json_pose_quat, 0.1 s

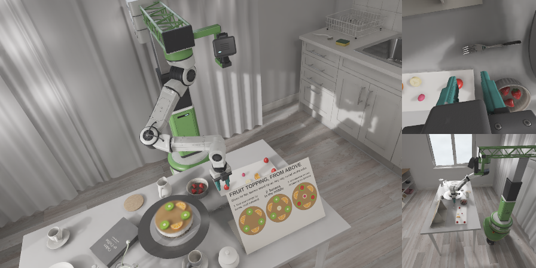R 739 -2 128, 0 0 -100, 10 -100 0, 39. Base. Camera 1663 -257 1199, -78 17 -60, 32 93 -16
{"arm": {"position": [0.739, -0.002, 0.128], "rotation": [0.001, -0.999, -0.048, 0.002], "gripper": 0.039}, "base": [0.000, 0.000, 0.000]}

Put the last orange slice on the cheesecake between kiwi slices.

{"arm": {"position": [0.721, 0.061, 0.116], "rotation": [0.001, -0.999, -0.035, 0.002]}}
